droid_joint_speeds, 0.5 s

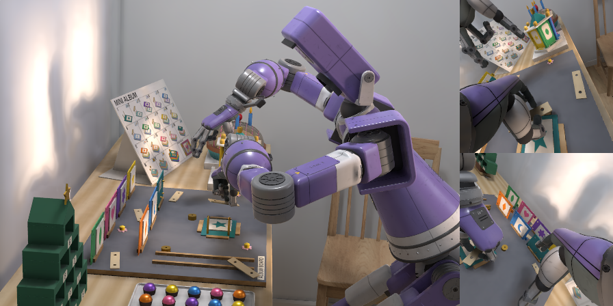R joints 143 55 -96 127 77 -67 53, 480 -108 180, 0 0 -100, 91 42 0, 96, tips 15 -12 123, 23 106 124, 6 106 125, -10 40 66. L joints 108 44 -79 124 74 -61 15, 430 14 66, -2 0 -100, -41 91 1, 8, tips 18 -30 107, 18 -62 108, 6 -44 66, -10 -42 59. Torso joints 329. Base. Camera 365 1854 763, 4 -96 -28, -100 -5 6

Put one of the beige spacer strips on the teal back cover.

[-0.02, -0.02, -0.01, 0.01, -0.03, 0.01, 0.03, 0.00, 0.000, 0.000, 0.000, 0.000, 0.000, 0.000, 0.000, 0.000, 0.000, 0.000, 0.000, 0.000, 0.03, 0.36, 0.13, -0.30, 1.01, -0.22, -1.53, 1.00, 0.000, -0.004, -0.002, 0.002, 0.004, -0.003, 0.000, -0.003, -0.007, 0.000, -0.002, -0.003, -0.002, 0.000, 0.000, 0.000]
